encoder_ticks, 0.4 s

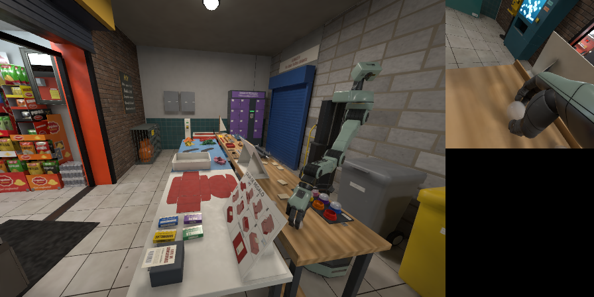R joints 59 47 50 1 -60 -1, 505 -663 21, 0 0 -100, 53 -85 0, 45, tips 19 23 149, 31 87 150, 8 87 150, -13 49 79. Torso joints 664. Base. Camera 1046 -1124 565, -95 14 -28, 14 99 2
2719,2578,2618,2058,1369,2034,45,19,23,149,31,87,150,8,87,150,-13,49,79,664,0,0,2048

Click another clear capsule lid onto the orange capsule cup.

2719,2578,2618,2058,1369,2034,28,20,39,146,31,81,149,8,79,148,-13,49,75,664,0,0,2048
